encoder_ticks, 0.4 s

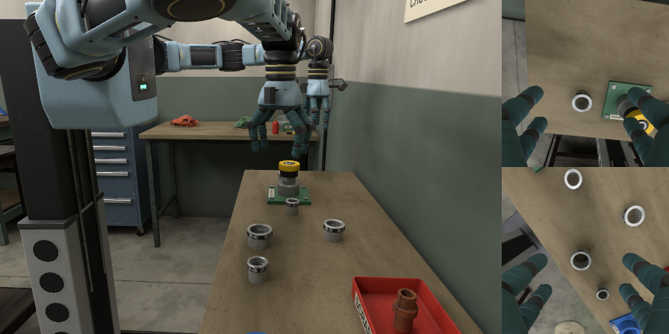R joints 109 41 -105 114 101 -82 104, 419 -120 203, 1 0 -100, 83 -56 0, 75, tips 19 -46 131, 19 46 131, -19 45 131, -19 -45 131. L joints 91 39 -87 74 -90 94 -53, 568 235 199, -1 0 -100, 4 -100 0, 85, tips 18 51 131, 19 -51 131, -19 -50 131, -19 51 131. Torso joints 787. Base. Camera 345 -790 351, 2 96 -27, 100 -2 0
3283,2516,855,3345,3200,1116,3232,75,19,-46,131,19,46,131,-19,45,131,-19,-45,131,3087,2492,1055,2892,1026,3114,1449,85,18,51,131,19,-51,131,-19,-50,131,-19,51,131,787,0,0,2048

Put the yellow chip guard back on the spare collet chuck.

3283,2516,855,3345,3200,1116,3232,76,19,-46,131,19,46,131,-19,46,131,-19,-45,131,3089,2490,1055,2878,1022,3113,1449,86,18,51,131,19,-51,131,-19,-51,131,-19,51,131,787,0,0,2048
